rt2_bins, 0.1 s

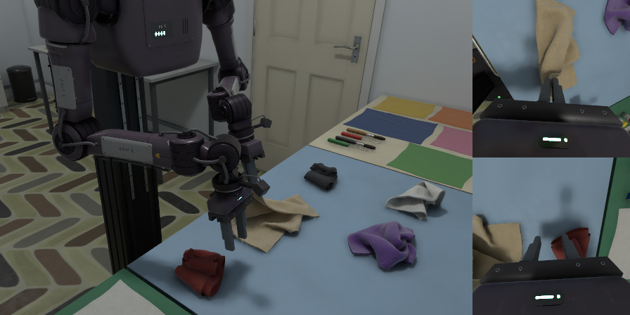R 438 -126 872, 17 0 -98, 8 -100 2, 42. L 346 71 897, 31 0 -95, 88 -37 29, 4. Base. Camera 853 -688 1425, -53 72 -45, 80 60 2

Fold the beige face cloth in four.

0 128 128 128 128 128 128 157 118 129 123 124 128 139 255 128 128 128
